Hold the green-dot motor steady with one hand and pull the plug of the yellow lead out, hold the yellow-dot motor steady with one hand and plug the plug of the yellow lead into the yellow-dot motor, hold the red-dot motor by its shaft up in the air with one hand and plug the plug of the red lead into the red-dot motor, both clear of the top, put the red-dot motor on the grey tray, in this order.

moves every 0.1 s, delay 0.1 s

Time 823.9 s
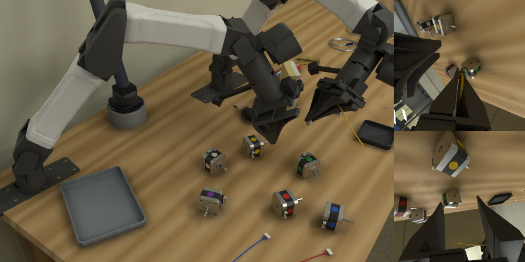C537 R542642440552585491532490594060 L560639446444570455579562497004

R454507521478566491500 L502508520462555473500
R460504515476558485500 L501505518464552476500
R471508505479544484500 L500503515466548479500
R483512495483532486500 L499501512470542481500
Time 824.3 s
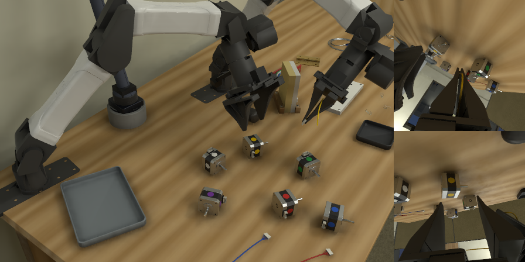C537 R531644450540580456574500568060 L560642450439569460576536447004

R492513488 L500499510474534485500
R498513486 L499497508480527488500
R500513487494508497500 L500496506486519491500
R498514491
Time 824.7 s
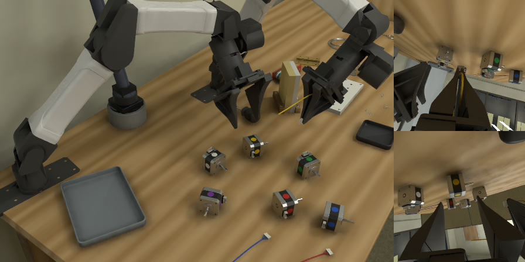C537 R528645450538572442585497552060 L560643452436568463560514421004

hold
hold
hold
hold
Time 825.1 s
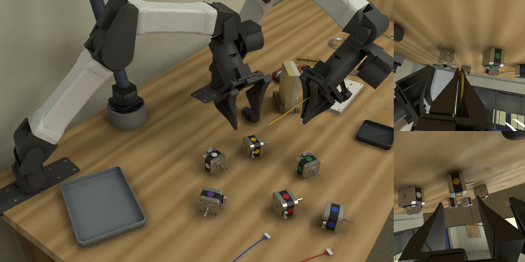C537 R528645450538571440586496550060 L560643452436568464554507416004

hold
hold
hold
hold
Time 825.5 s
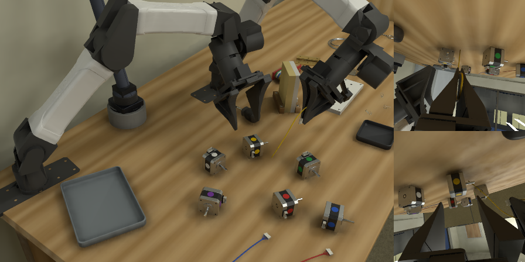C537 R528645450538571440586496550060 L560643452436568464554507416004

hold
hold
hold
hold
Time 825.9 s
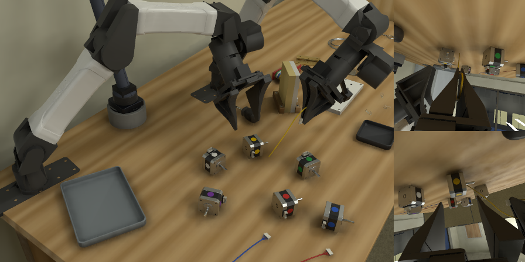C537 R528645450538571440586496550060 L560643452436568464554507416004

hold
hold
hold
hold
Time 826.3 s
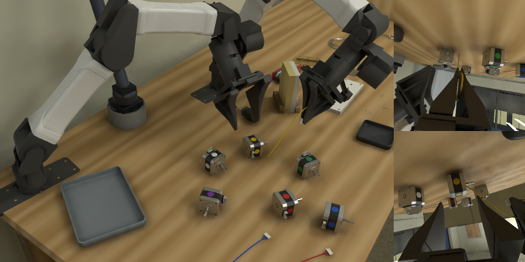C537 R528645450538571440586496550060 L560643452436568464554507416004

hold
hold
hold
R499511491498501502500
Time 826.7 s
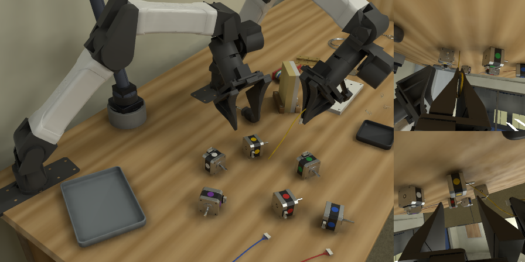C537 R528645450538571440586496550060 L560643452436568464554507416004

R500513487499501503500
R501523483499501504500
R502532481500501506500
R503535482500501505500
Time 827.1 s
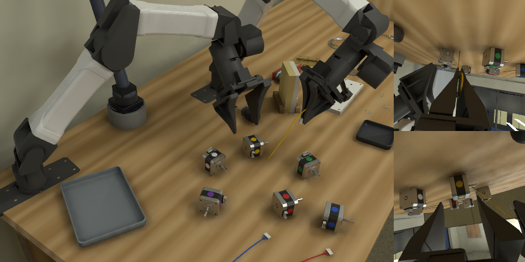C537 R528647448536571439587498550060 L560643452436568464554507416004

R503535486
R503532492
R502529497
R502523499
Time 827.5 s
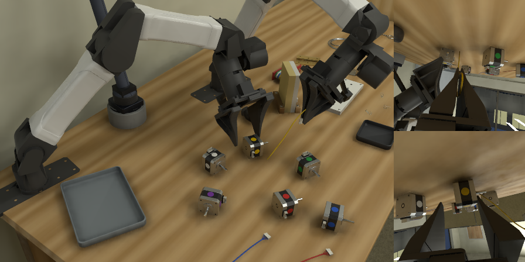C537 R528653444534571439587500549060 L560643452436568464554507416004

hold
hold
hold
hold
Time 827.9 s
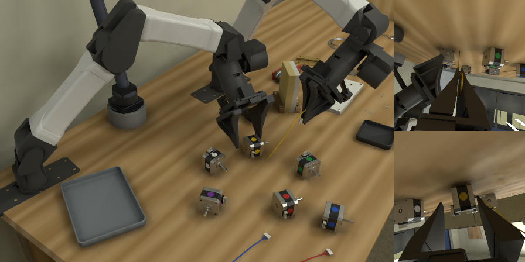C537 R529654444535571439587499549060 L560643452436568464554507416004

R498516497500500504460
R497516497500500504460
R497516497500500504460
R496516496500500505462
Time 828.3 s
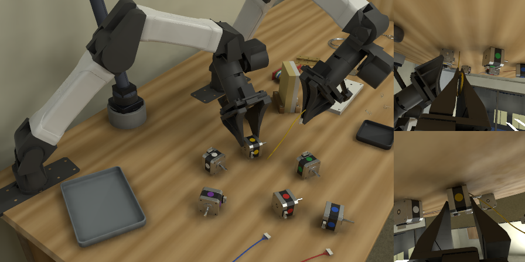C537 R530654444536571440587498549036 L560643452436568464554507416004

hold
hold
R499489496500500500500 L496497499498500498500
R502467496500500496500 L493499494496500498500
